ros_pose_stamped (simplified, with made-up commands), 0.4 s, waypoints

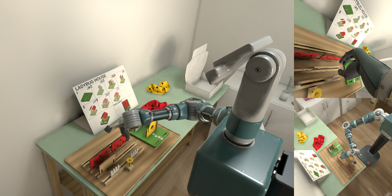R 548 -129 138, -5 -15 -99, 87 -48 3, 19, tips 15 30 125, 24 64 126, 7 64 125, -10 40 66, -21 39 60. Base. Camera -3 489 903, 49 -68 -54, -78 -62 7
pose: {position: {x: 0.5481, y: -0.1288, z: 0.1377}, orientation: {x: 0.859, y: 0.506, z: -0.061, w: 0.052}}
gripper: {position: 0.0190}
thumb: {thumb_x: 0.0145, thumb_y: 0.0299, thumb_z: 0.1245}
index: {index_x: 0.0238, index_y: 0.0639, index_z: 0.1256}
middle: {middle_x: 0.0066, middle_y: 0.0639, middle_z: 0.1251}
ring: {ring_x: -0.0099, ring_y: 0.0400, ring_z: 0.0659}
little: {little_x: -0.0211, little_y: 0.0388, little_z: 0.0596}
base: {forward: 0.0000, left: 0.0000, turn_left: 0.000}

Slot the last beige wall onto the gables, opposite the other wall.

pose: {position: {x: 0.5464, y: -0.0013, z: 0.1149}, orientation: {x: 0.709, y: 0.698, z: -0.068, w: 0.076}}
gripper: {position: 0.0193}
thumb: {thumb_x: 0.0147, thumb_y: 0.0296, thumb_z: 0.1245}
index: {index_x: 0.0238, index_y: 0.0640, index_z: 0.1256}
middle: {middle_x: 0.0066, middle_y: 0.0640, middle_z: 0.1251}
ring: {ring_x: -0.0100, ring_y: 0.0400, ring_z: 0.0654}
little: {little_x: -0.0207, little_y: 0.0388, little_z: 0.0595}
base: {forward: 0.0001, left: 0.0002, turn_left: 0.001}
